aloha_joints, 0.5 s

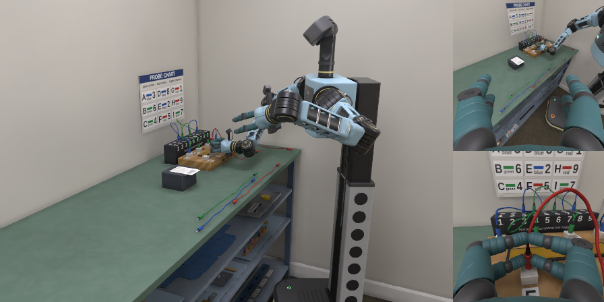R joints 55 52 -105 101 -30 -91 -145, 543 -338 102, 86 -50 -5, -50 -86 -1, 0, tips 19 -5 108, 19 6 108, -19 10 108, -19 -11 108. L joints 139 106 -112 82 -37 103 -160, 359 463 392, 31 -86 -40, -94 -34 -1, 112, tips 19 66 131, 19 -66 131, -19 -66 131, -19 66 131. Torso joints 773. Base. Camera 443 1759 685, 1 -96 -28, -100 -1 0
[2.420, 1.843, -1.947, 1.431, -0.648, 1.800, -2.796, 1.00, 0.019, 0.066, 0.131, 0.019, -0.066, 0.131, -0.019, -0.066, 0.131, -0.019, 0.066, 0.131, 0.964, 0.904, -1.829, 1.758, -0.531, -1.588, -2.528, 0.00, 0.019, -0.005, 0.108, 0.019, 0.006, 0.108, -0.019, 0.010, 0.108, -0.019, -0.011, 0.108, 0.773, 0.000, 0.000, 0.000]

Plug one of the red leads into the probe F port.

[2.421, 1.839, -1.947, 1.432, -0.646, 1.797, -2.793, 1.00, 0.019, 0.066, 0.131, 0.019, -0.066, 0.131, -0.019, -0.066, 0.131, -0.019, 0.066, 0.131, 0.959, 0.899, -1.830, 1.746, -0.532, -1.584, -2.523, 0.00, 0.019, 0.004, 0.100, 0.019, -0.009, 0.095, -0.019, -0.005, 0.096, -0.019, 0.005, 0.095, 0.772, 0.000, 0.000, 0.000]
